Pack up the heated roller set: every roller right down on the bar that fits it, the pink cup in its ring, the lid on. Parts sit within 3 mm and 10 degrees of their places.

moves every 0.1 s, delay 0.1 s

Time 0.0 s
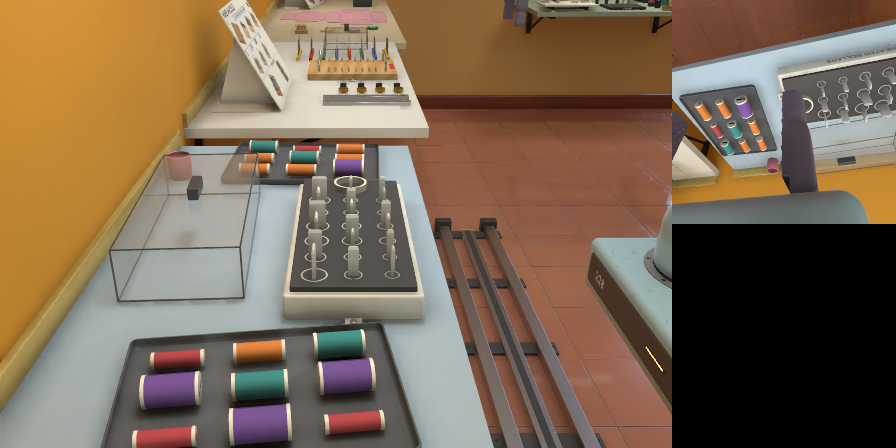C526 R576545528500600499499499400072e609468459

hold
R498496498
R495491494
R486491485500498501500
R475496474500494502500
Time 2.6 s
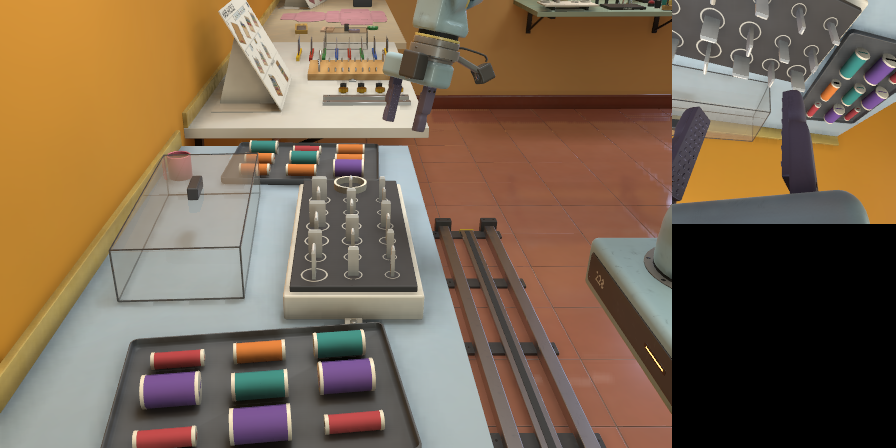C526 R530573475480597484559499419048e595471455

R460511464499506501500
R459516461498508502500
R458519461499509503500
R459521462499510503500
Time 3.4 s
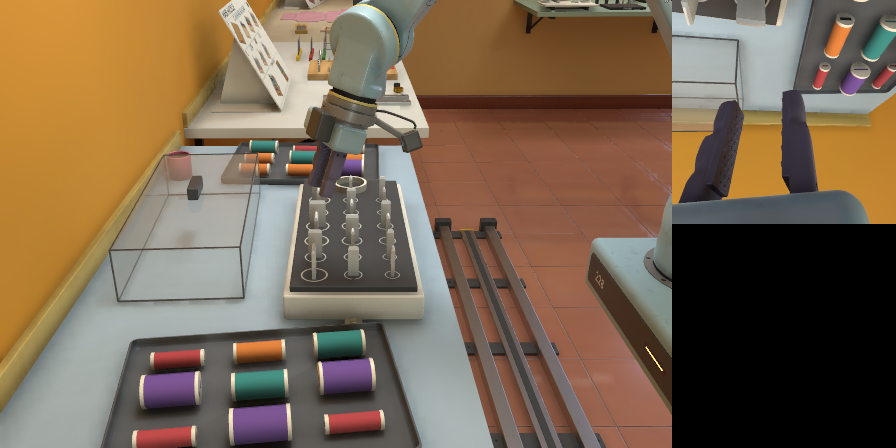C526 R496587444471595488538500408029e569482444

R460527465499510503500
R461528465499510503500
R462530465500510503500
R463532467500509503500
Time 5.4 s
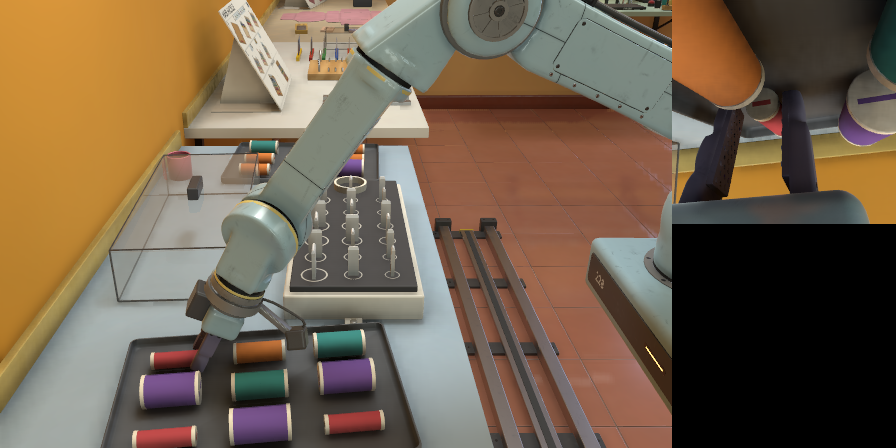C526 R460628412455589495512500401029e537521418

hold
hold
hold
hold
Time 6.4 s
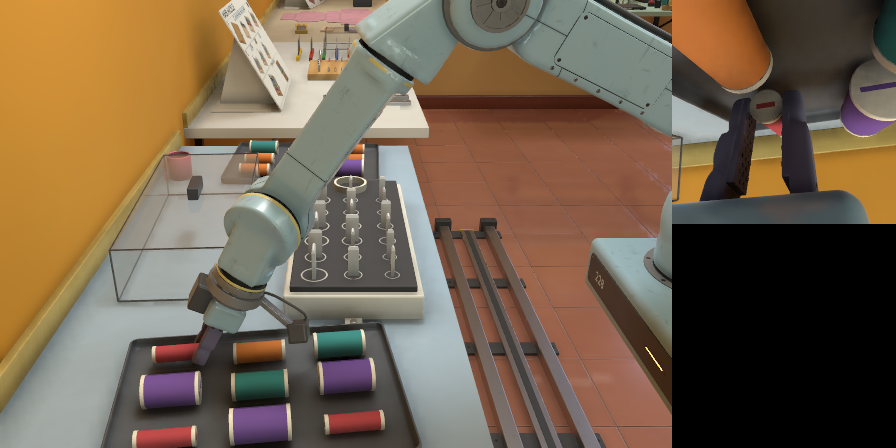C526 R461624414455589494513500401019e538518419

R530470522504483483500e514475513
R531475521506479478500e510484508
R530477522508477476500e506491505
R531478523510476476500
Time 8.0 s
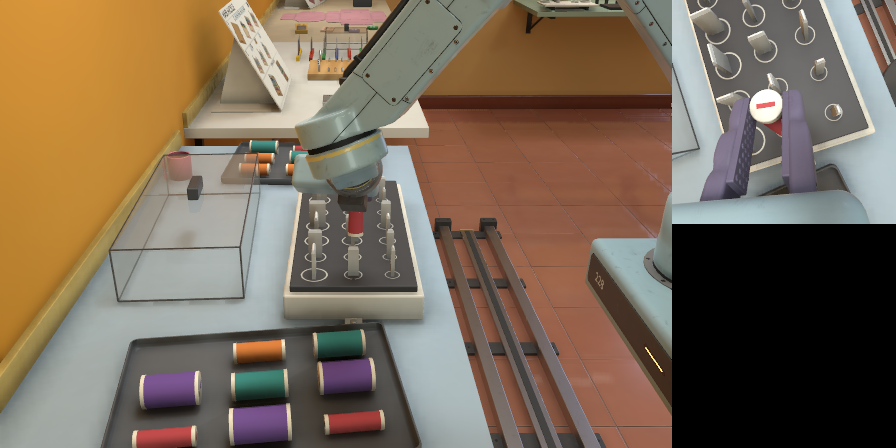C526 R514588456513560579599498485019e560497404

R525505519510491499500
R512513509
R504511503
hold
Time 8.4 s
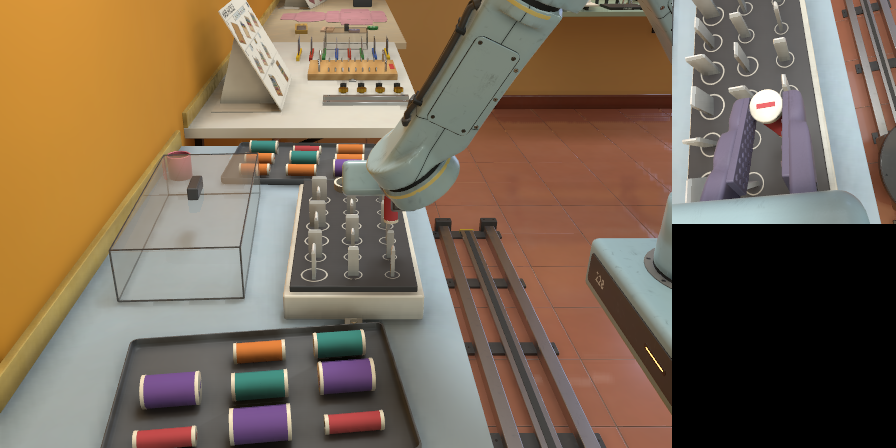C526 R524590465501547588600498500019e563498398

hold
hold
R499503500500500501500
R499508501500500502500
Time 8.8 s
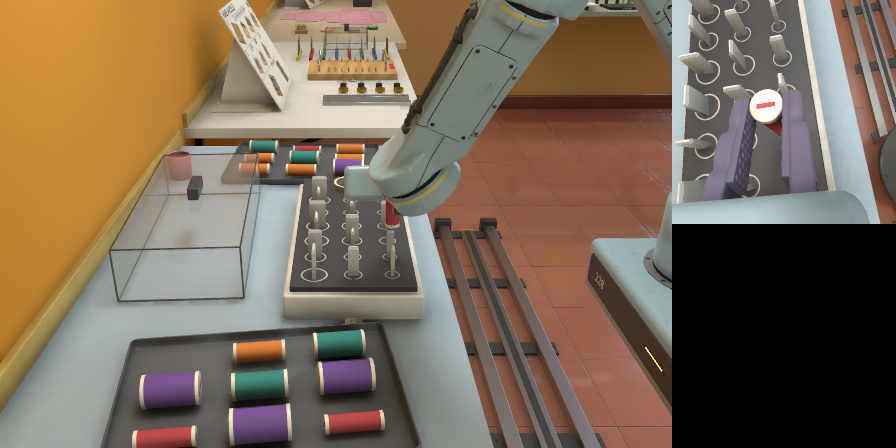C526 R525591465501547588600498499019e562499397

R499515501
R500520500
R500522500
R500521500e489518491
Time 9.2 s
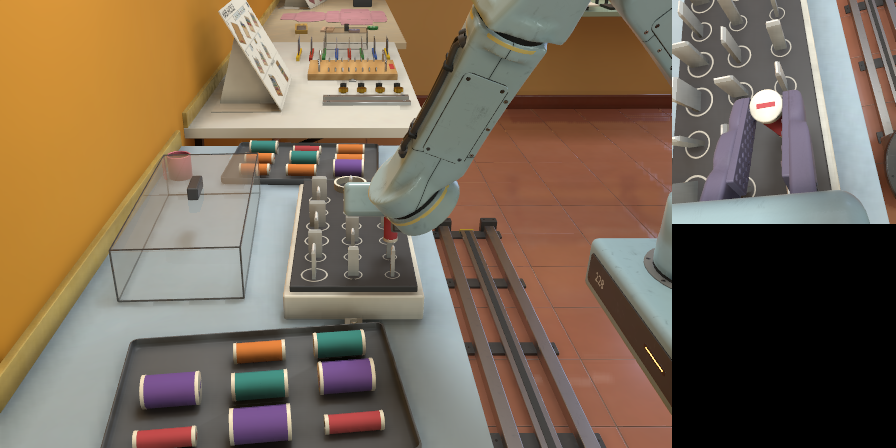C526 R524598466501547588600499500019e559503396

R500516500
R500510500
R500505500
hold
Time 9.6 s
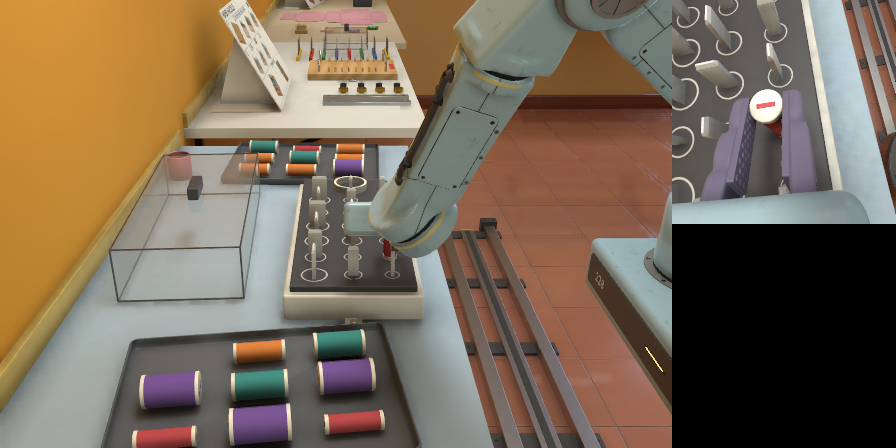C526 R524604466501547588600499499019e555510393

hold
R500501500499499500510
R500501500499499500505
R500500500500500500500
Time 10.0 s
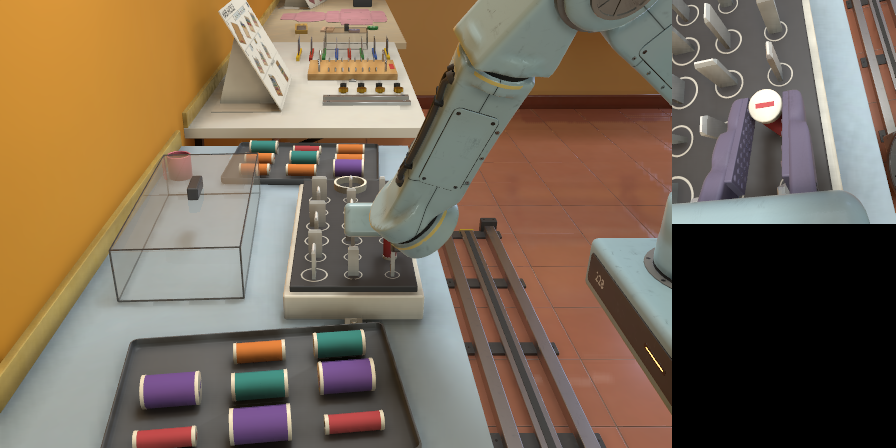C526 R525604466500547588600500500024e555510393

hold
R500495500
R500486499
R496477492498502500500
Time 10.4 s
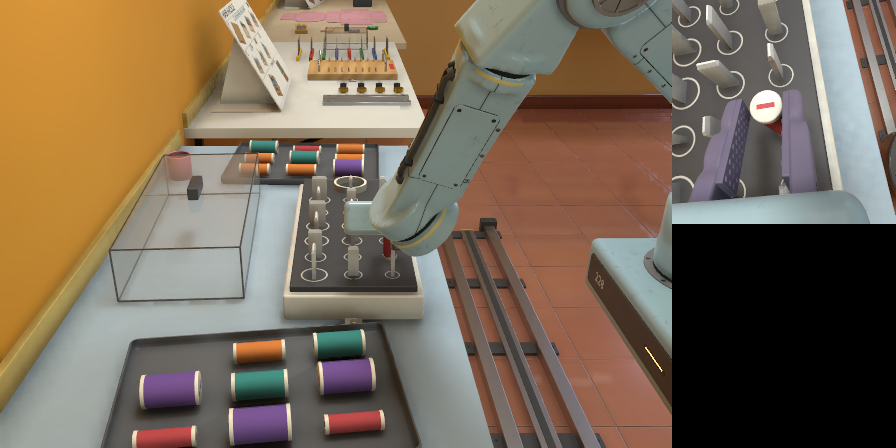C526 R524603466500547588600500500024e555509393

R487471479495505500500
R478475467490510501505
R473485458483517503500
R470495454478522504500
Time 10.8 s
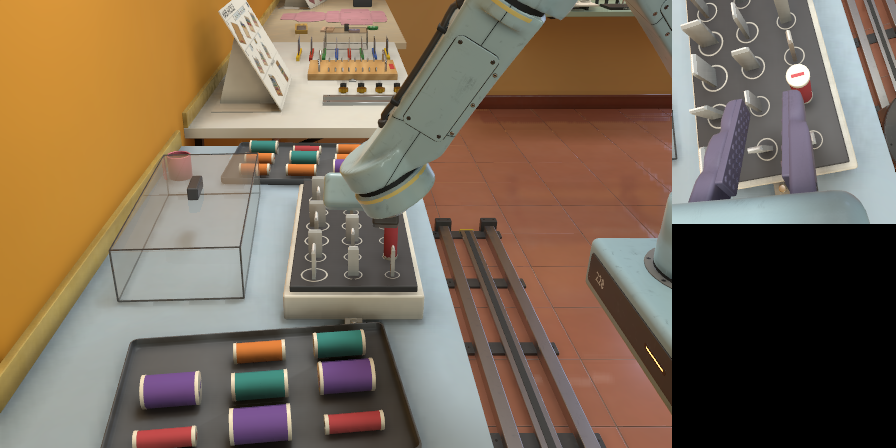C526 R518592455509557582599500489027e561499399

R469501453476524506500
R469505453476524509500
R469507454477525511500
R469509454477525514500
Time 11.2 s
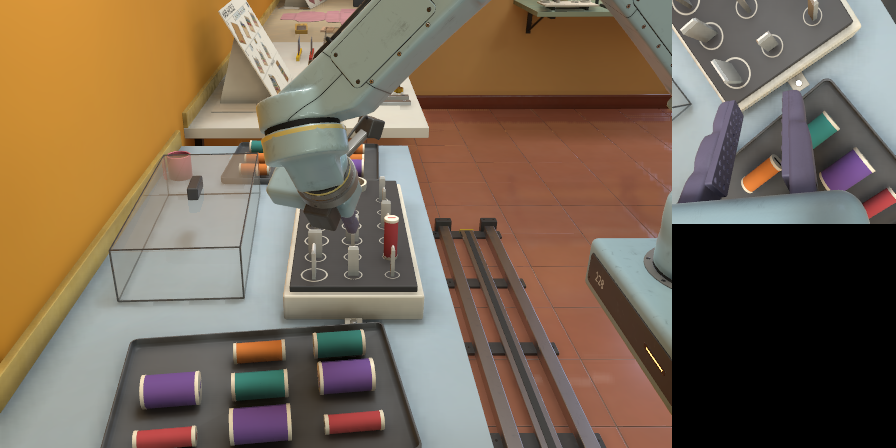C526 R505592434525582551589500455029e556499408

R469512455479525516500
R469513455481525517500
R468515455482525519500
R468516456484525521500
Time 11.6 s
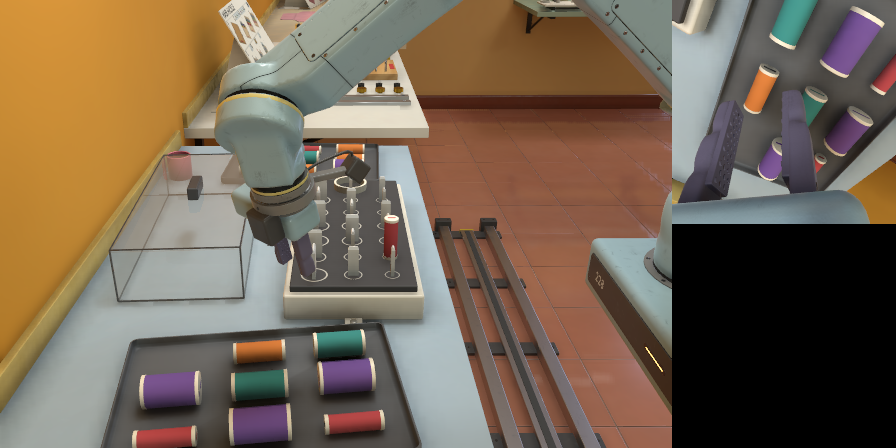C526 R492597413516598515567500426029e551502413

R469517457486525522500
R469519457488525523500e501508480
R469520459491525523500
R470523459493523522500
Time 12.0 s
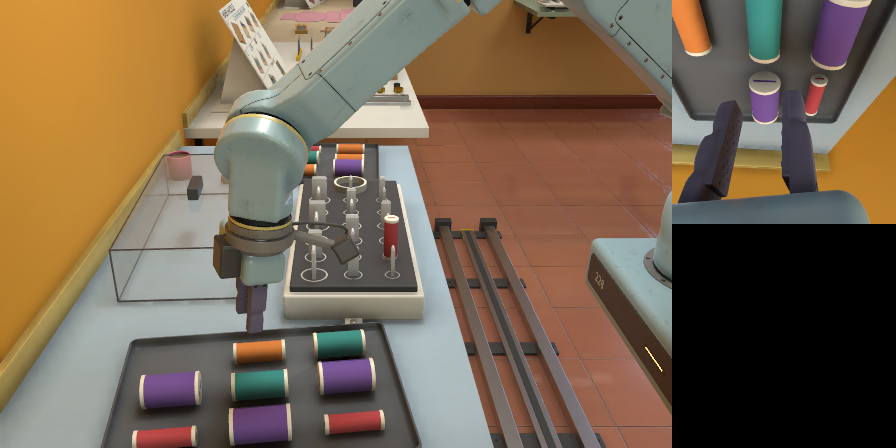C526 R478604395485599494535500406029e551505408

R472528461496518518500
R477528468498512512500
R486524480499505506500
R493517492
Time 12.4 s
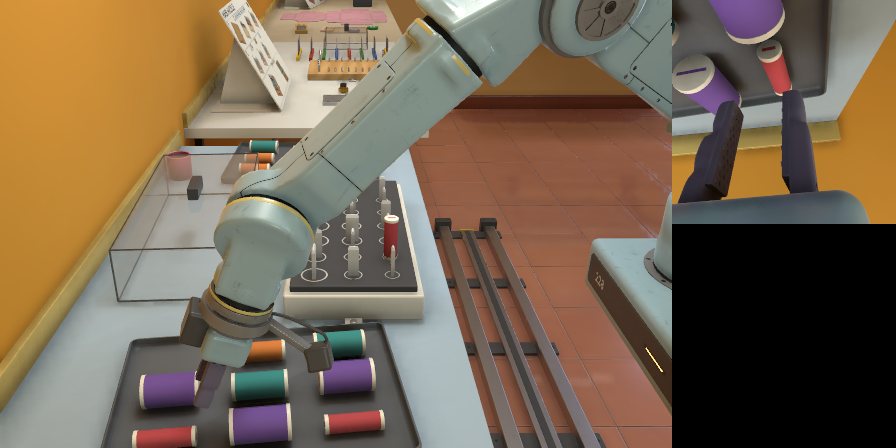C526 R468614379463593495514500401029e550515394

R498508498500501501500
R500503499
hold
hold
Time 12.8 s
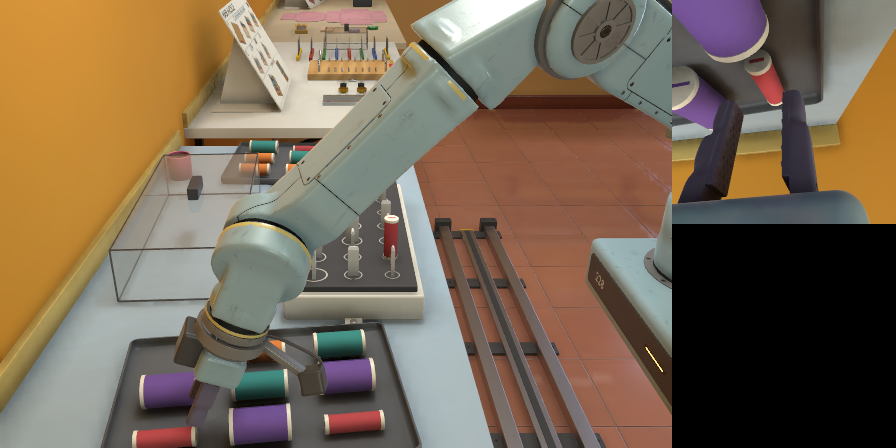C526 R467618378461592495513500401029e549520391

hold
R498507501500500501500
R496515502500500503500
R494520502499500504500
R495519502499500505500
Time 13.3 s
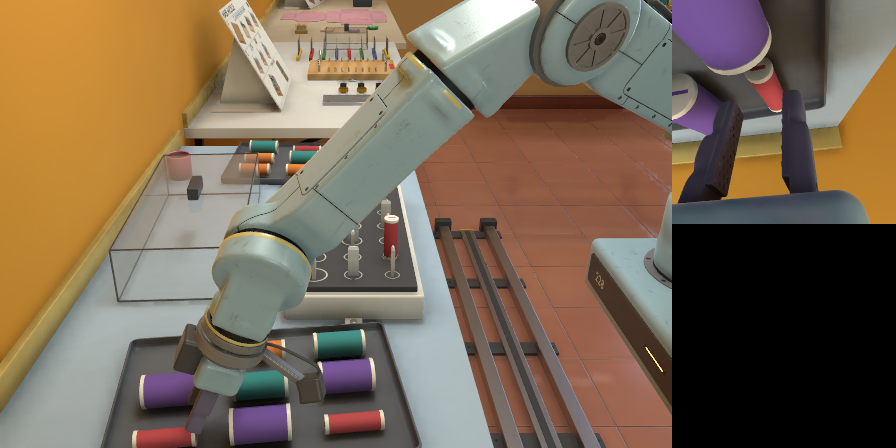C526 R466621378459591495513500401029e548522391

R496515502
R497510501500501502500
R498505501
R499502501500500501484
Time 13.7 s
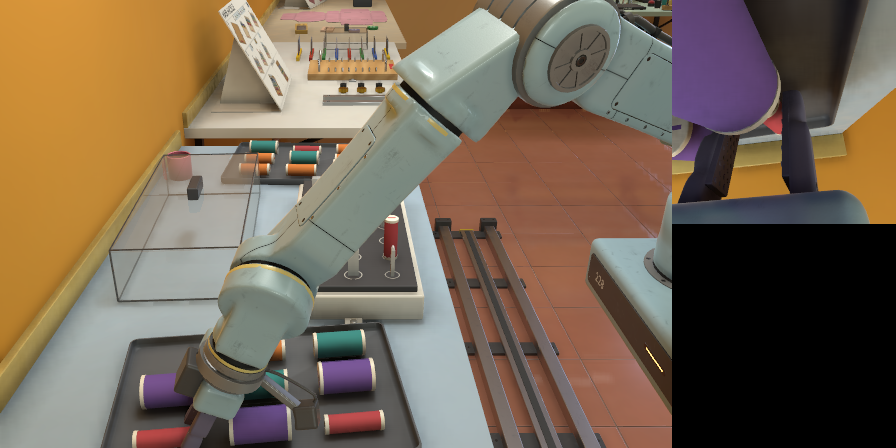C526 R464627379455589494512500401029e545526392

hold
hold
hold
hold
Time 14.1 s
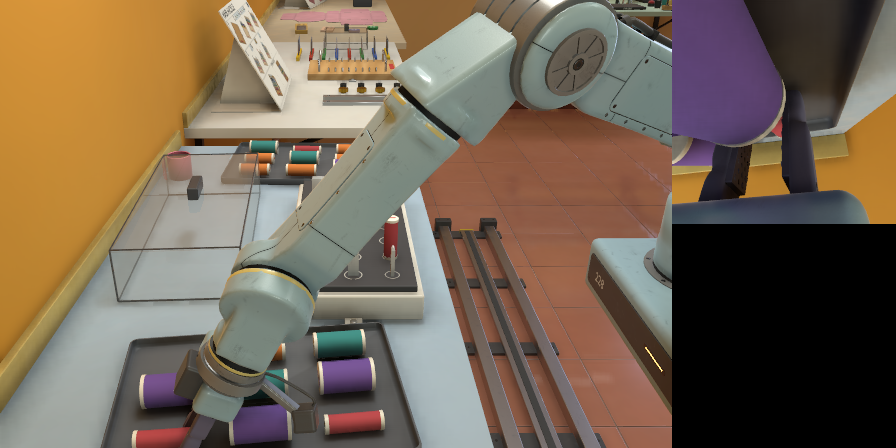C526 R464628379454589494512500401020e545526392

hold
R500499501500500500490
R502492502
R505483506500500499500
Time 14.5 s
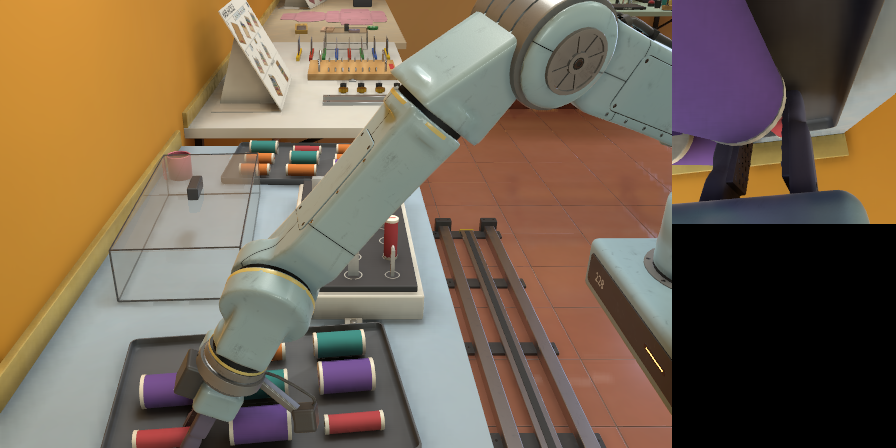C526 R464628380454589494512500401019e545526392

R514473516501500494500
R523468526501500488500
R528468532501501481500e507468526
R530472535502502474500e500476534
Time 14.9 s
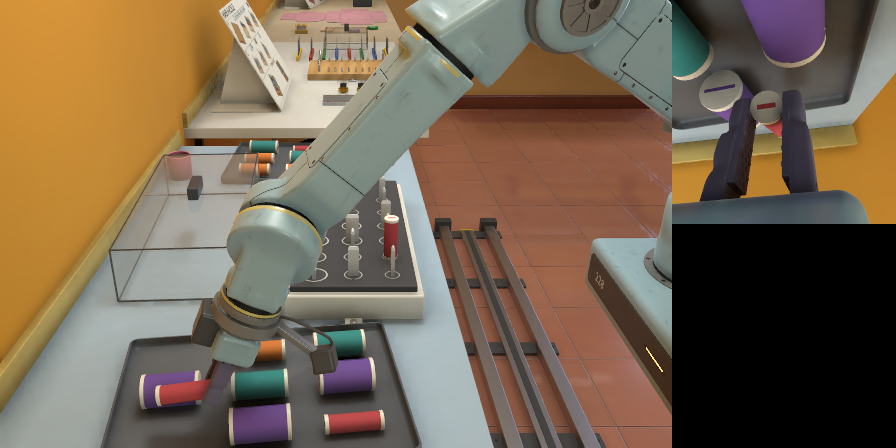C526 R471616388465594495512499401019e548515397

R531475536502502471500e496484537
R531476536502502471500e494491536
R531477536502502471500e492496533
R531478536501501471500e491500530
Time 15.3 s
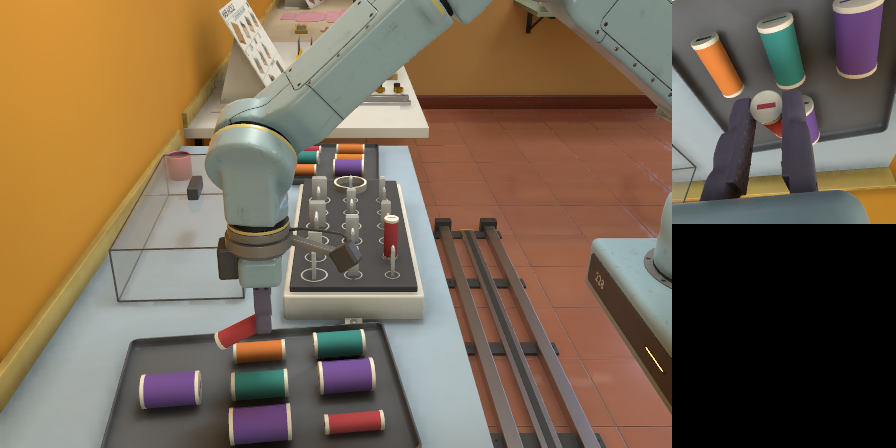C526 R484604403506600499508499400019e548507412

R533479537501502470500e490504526
R534479539501502469500
R535480540501502468500
R536481540501502468500
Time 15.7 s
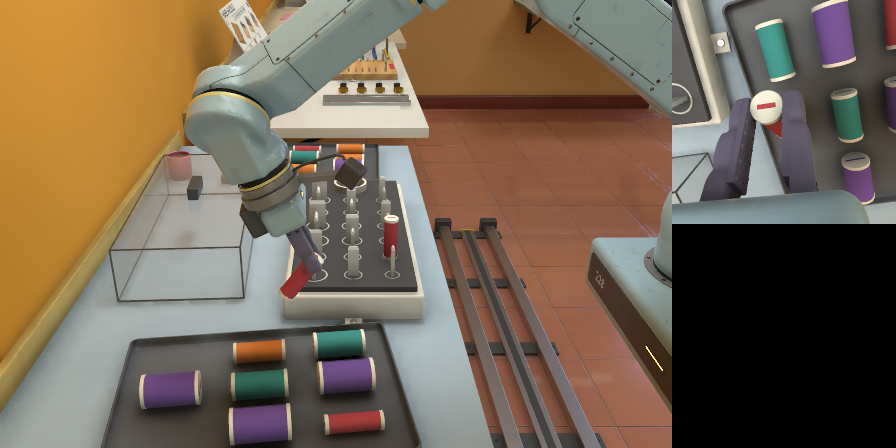C526 R498595419548588501505498400019e544508423

R537482542500502468500
R537484543500502468500
R536490542500502474500
R535496540500502481500
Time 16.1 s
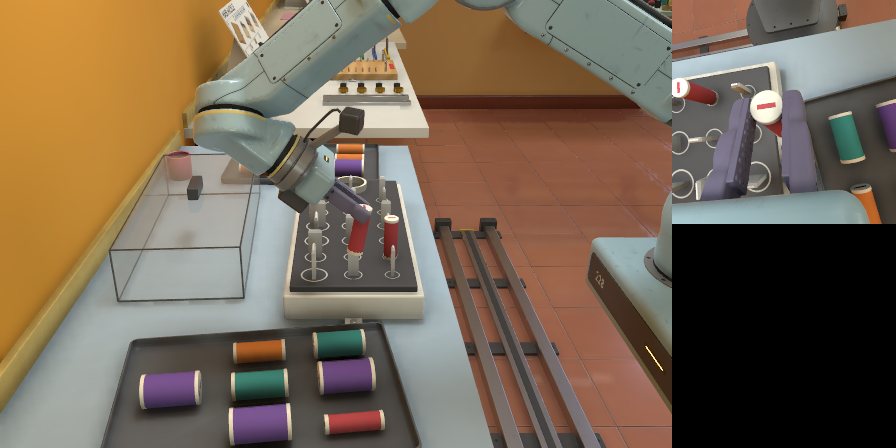C526 R514587438582558500501498400019e540512433

R526504530500501489500
R513513516
R505512505
hold
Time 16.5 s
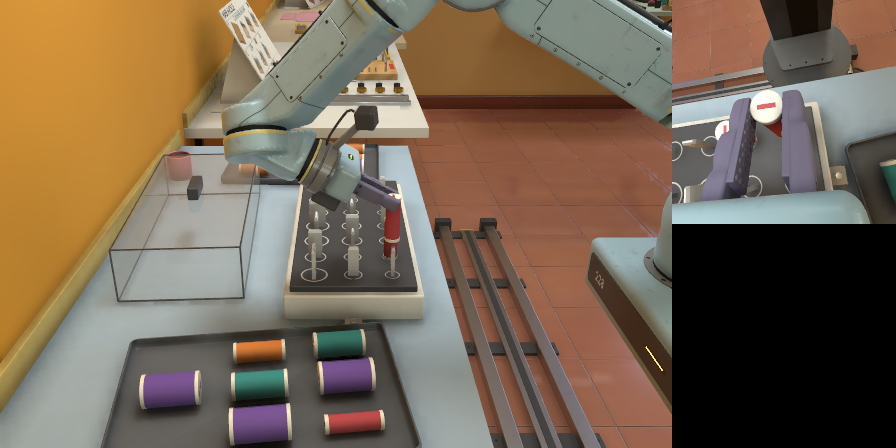C526 R523590448589546498499499400019e539513440

hold
hold
R500502501500499500500
R500506501
R500513500500499499500
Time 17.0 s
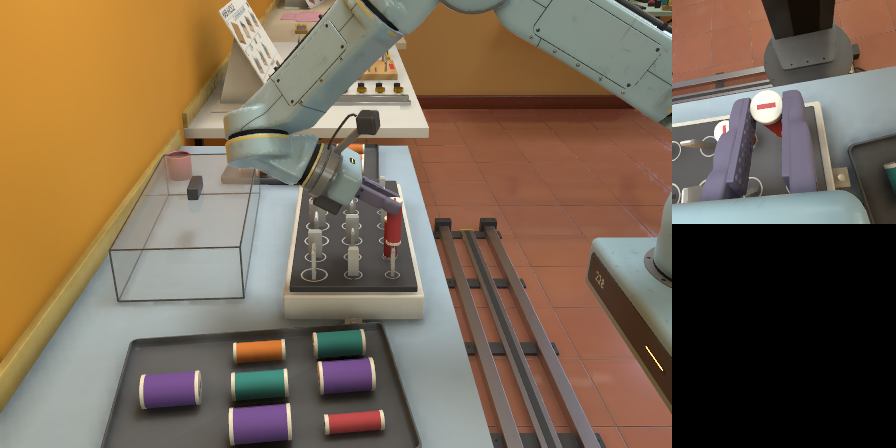C526 R523591449588547499500499400019e538514440

R500520500
R500523500
R500521500
R500516500500500501500
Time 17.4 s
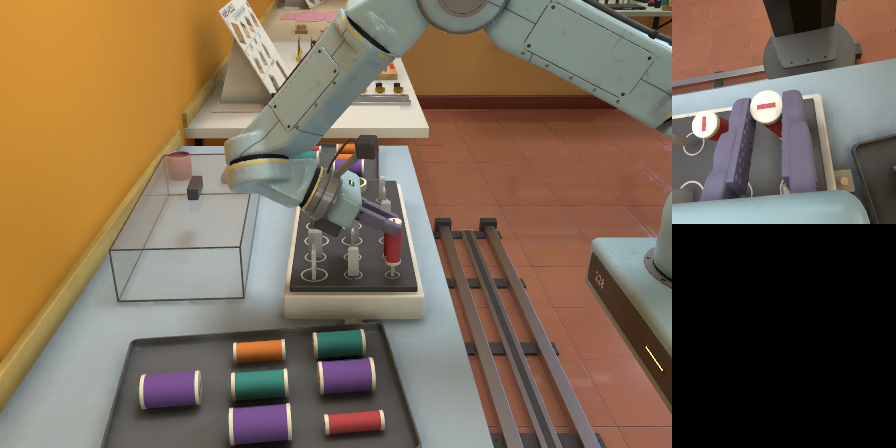C526 R523600449589546500501499400019e535519440

R500511500
hold
hold
R500500500
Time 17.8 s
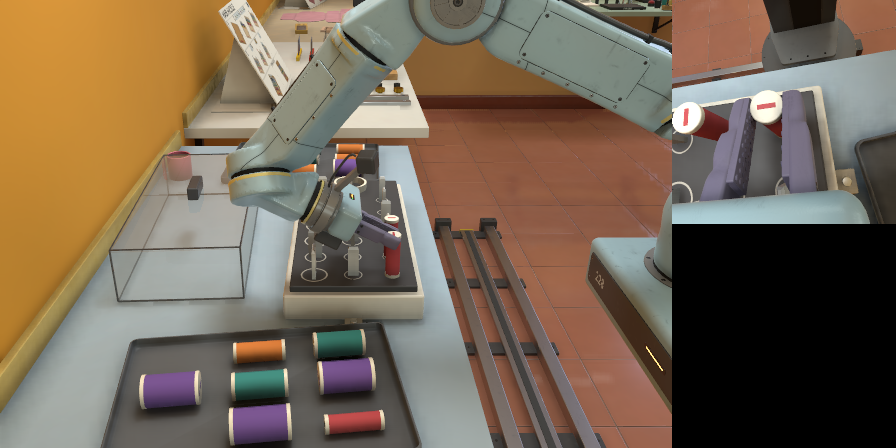C526 R523603449589546500501498400019e534522440

hold
R500500500500500500510
R500500500500500500505
hold
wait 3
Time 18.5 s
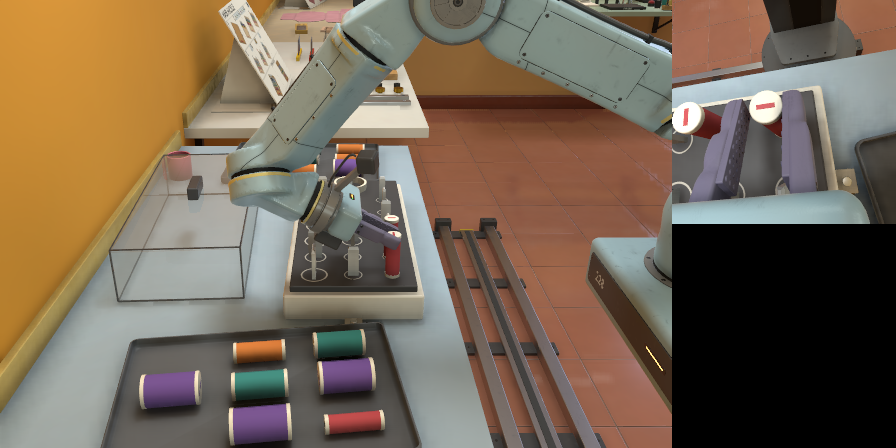C526 R523603449589546500501498400024e534522440

R500498500
R500491499
R498484496500500501500
R490482484500499507500
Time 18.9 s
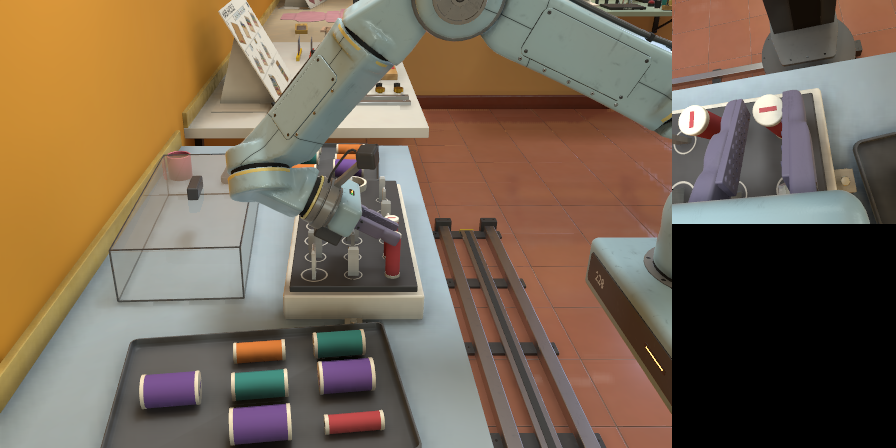C526 R523601448589547500501498400024e534521440

R482483472500499514515
R479490467499498522500
R479499468499498528500
R480504469499498530500
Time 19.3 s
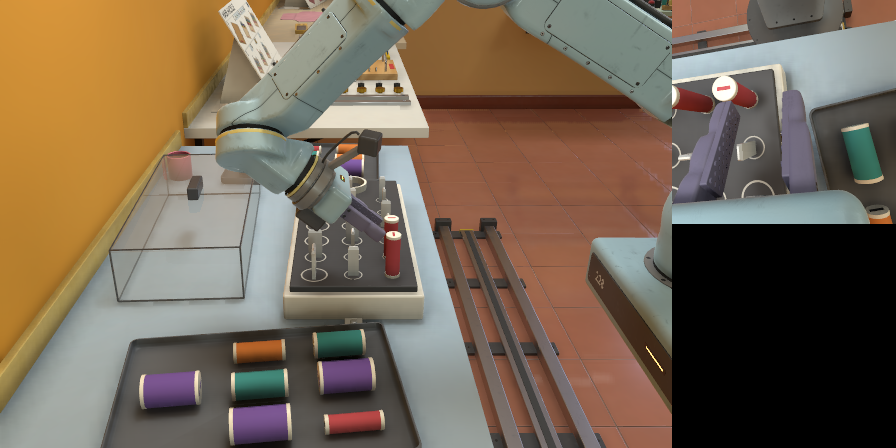C526 R516596437574567501504498400038e540512434

R480506469499498531500
R480507471499499531500
R481508472499499531500
R482510473499498529500
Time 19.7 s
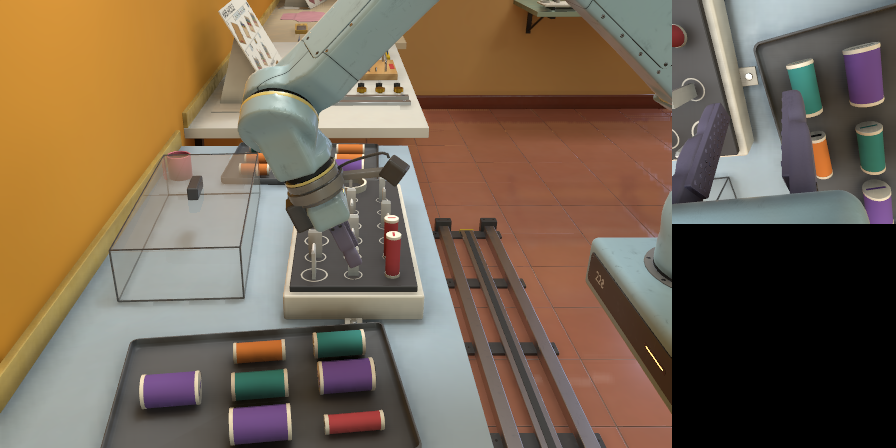C526 R507599423537593501507498400039e549500427

R482510473499498529500
R482511474499498528500
R483512476498498527500
R484514477498499526500
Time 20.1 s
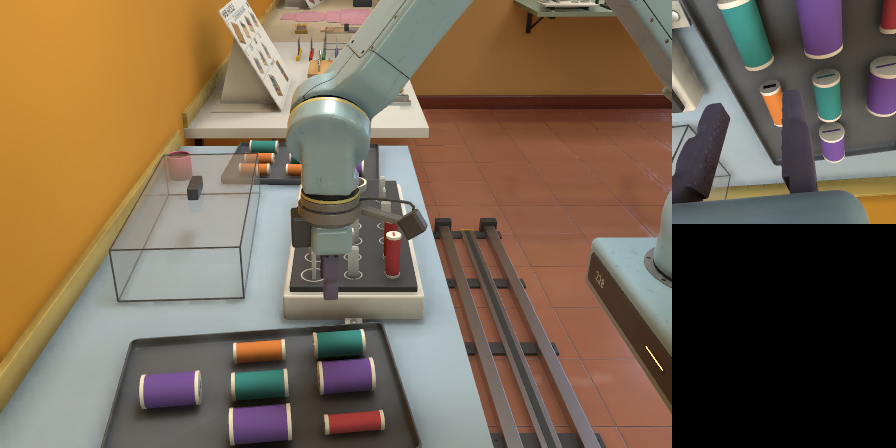C526 R500603412495600498510499401039e557493421

R485514478499499525500
R485516478499498524500
R485521478498499522500
R488523481499499516500
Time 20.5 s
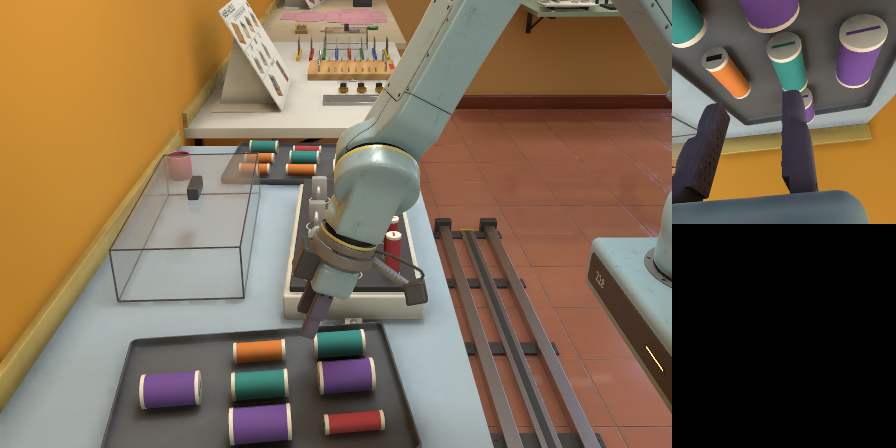C526 R493610402460591495512499401039e558494414

R493522488500499508500
R496515495
R498507499500500501500
hold
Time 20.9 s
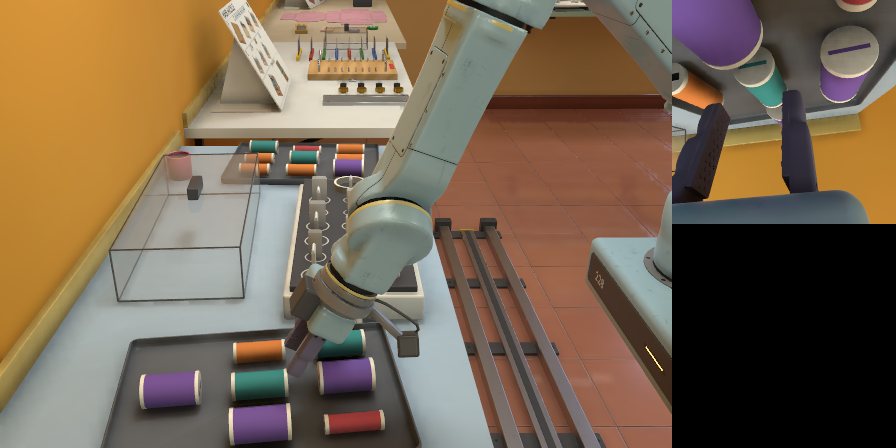C526 R490617397450586493513500401039e554501406

hold
R500501500
R498506500500500502500
R495512501500500504500
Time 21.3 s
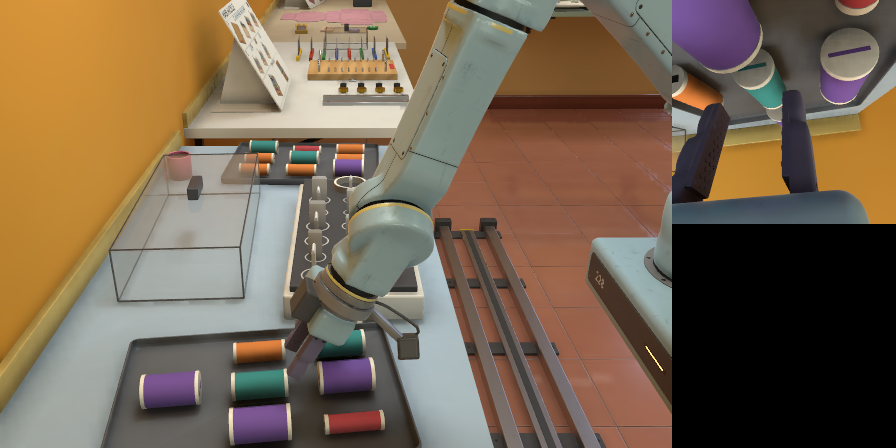C526 R490618397449586493513500401039e553503406

R493517501500500505500
R493517501499500506500
R495513501499500505500
R496508501
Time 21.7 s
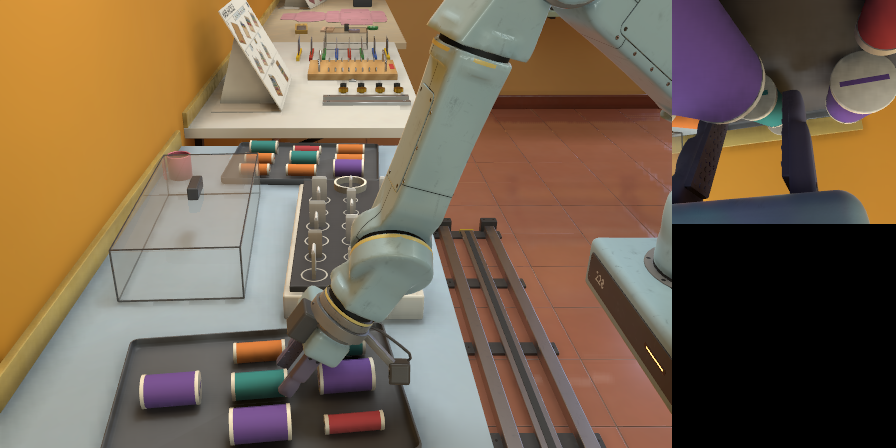C526 R487625397443582493513500401039e550508405

R498504501500500501500
R499502501500501501485
R500501501
hold
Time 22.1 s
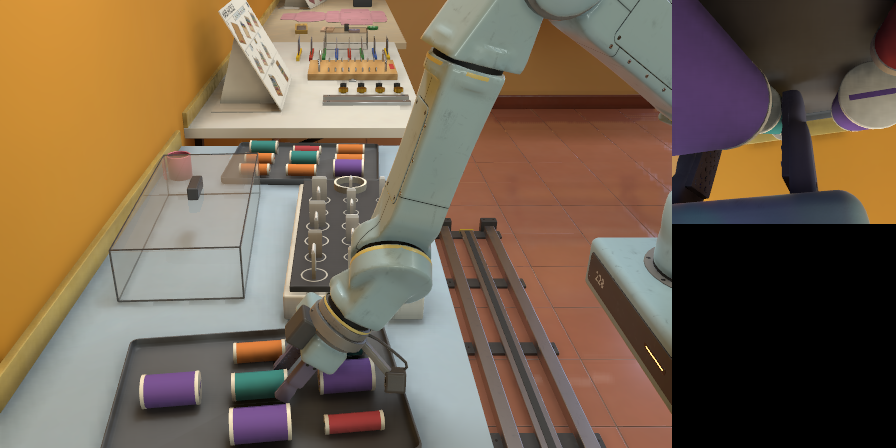C526 R487626398441580493512500401031e548510404

hold
hold
hold
R500499501500500500490
R500492503
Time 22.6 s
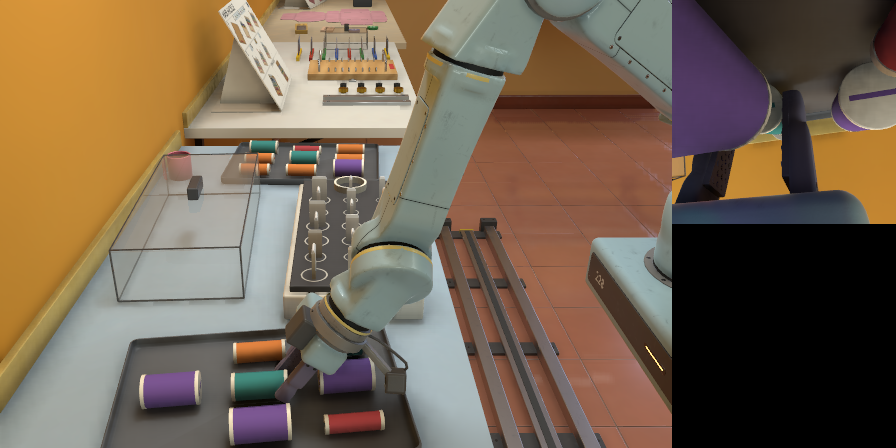C526 R487626398441581493512500401030e548510404

R502482507
R505471520500500498500
R508465532500500495500
R510466539501500488500
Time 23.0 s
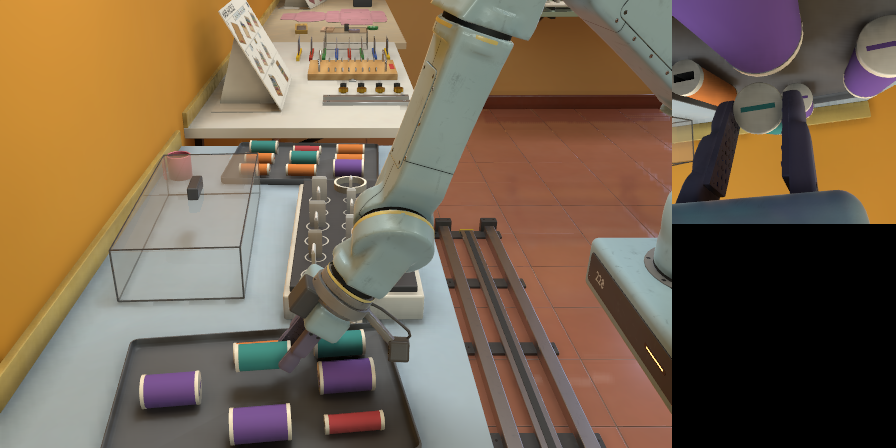C526 R488617404443582493512500401030e551504409

R511471539502500481500
R510475538502501478500
R509478536501501478500
R508479534501501478500e504494526
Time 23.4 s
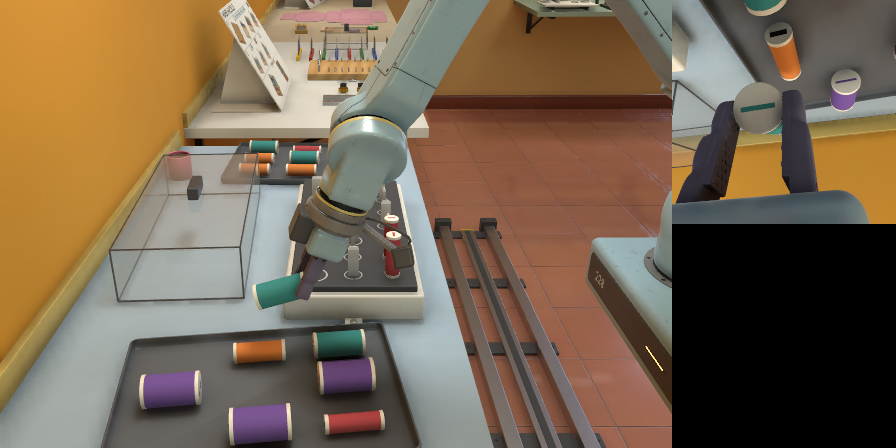C526 R493605421467594496511500401030e557492427

R509481535501501477500e500499519
R509481534501501477500e496503517
R509482536501502477500e492507517
R510482538501502476500
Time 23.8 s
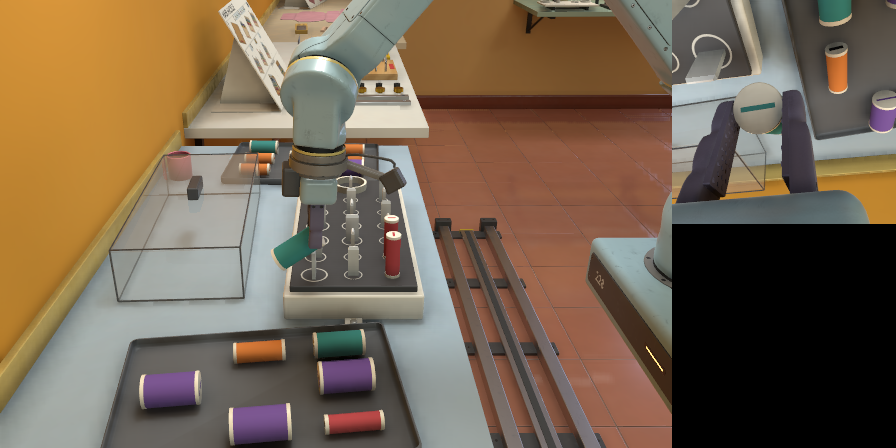C526 R496596436499600498508499400030e558491437

R511483539501501475500
R510483540501501475500
R510485540501502475500
R511486541501502475500
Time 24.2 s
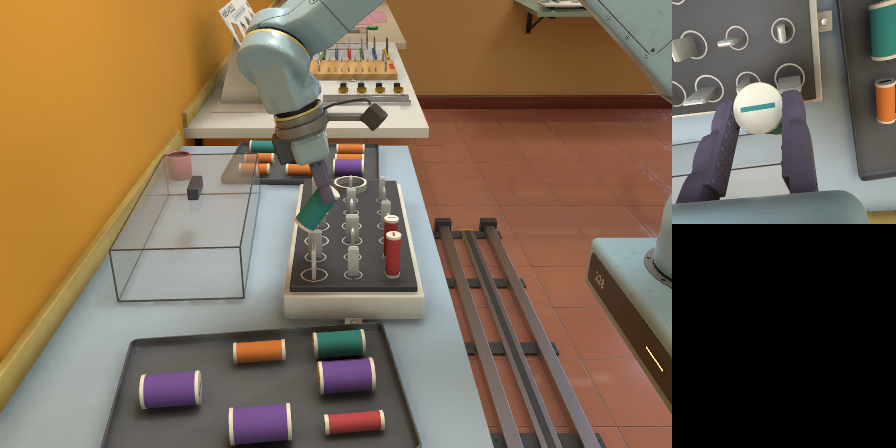C526 R500588453535594500505498400030e552496444

R511488541500502475500
R511491541500502475500
R510493541500501476500e477536512
R511501542500501479500e479537512
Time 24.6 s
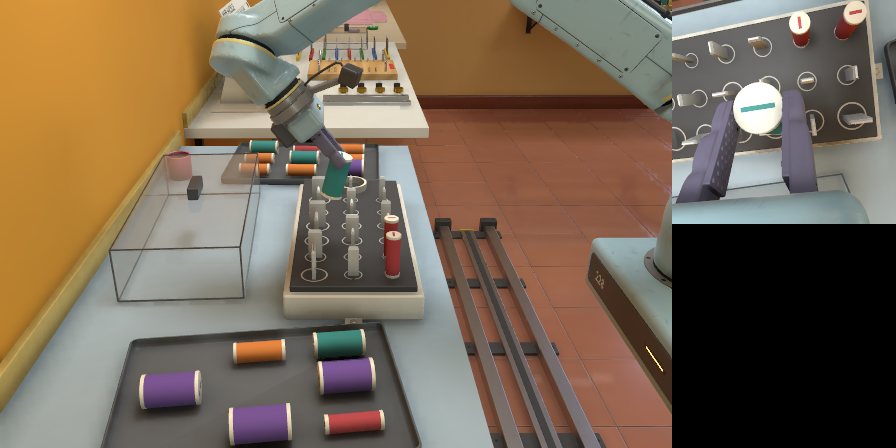C526 R505583471566575499501498400030e543508452

R511512543500501483500e482537518
R508519533500501489500
R504522516
R502515504
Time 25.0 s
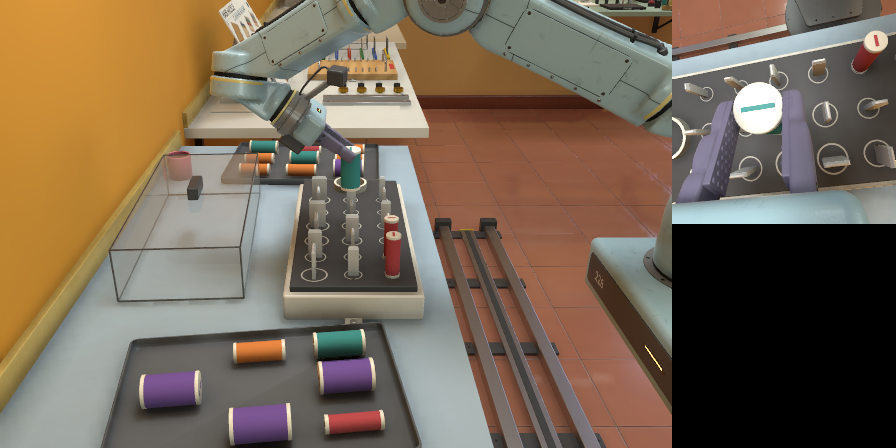C526 R508588487580560498499498400030e536522458

R500506500
hold
hold
R500503500
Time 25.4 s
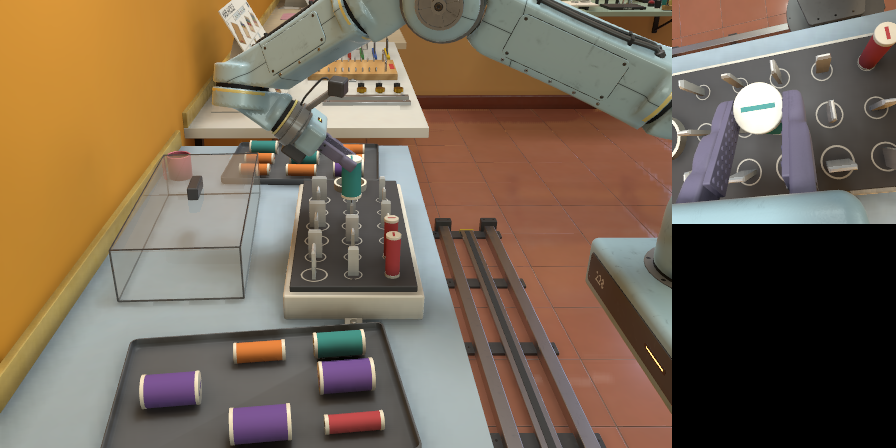C526 R508590487580560499499498400030e535524459

R500507501500500499500
R500514501
R500520500
R500522500
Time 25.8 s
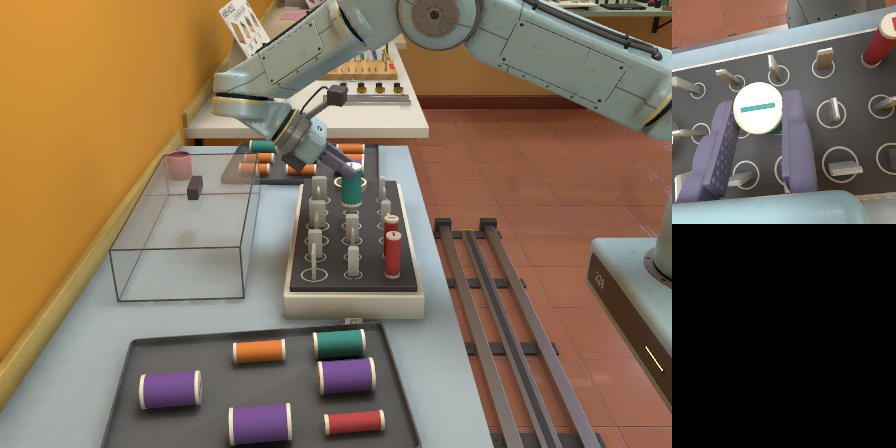C526 R509595487581559499499498400030e534527459

R500522500
R500516500
R500510500
R500505500
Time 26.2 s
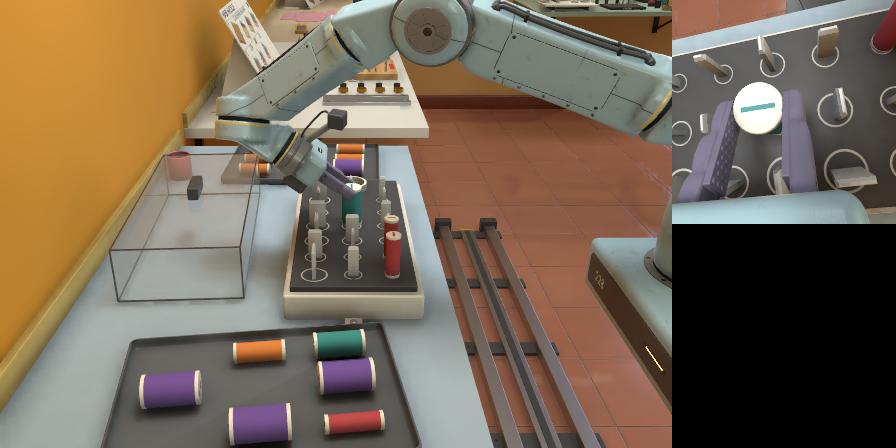C526 R509603487581559499499498400030e532532460

hold
hold
R500500500500500500510
R500500500500500500505
hold
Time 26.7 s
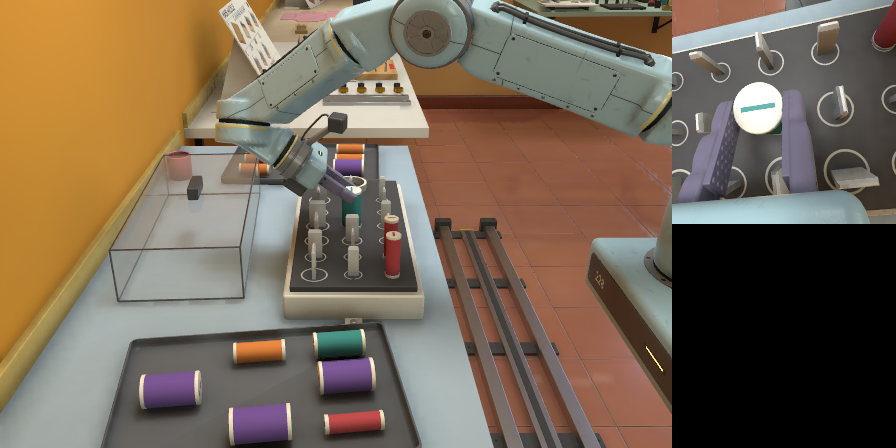C526 R509604487581559498499498400032e532532460

hold
R500498500
R500491498
R499484494
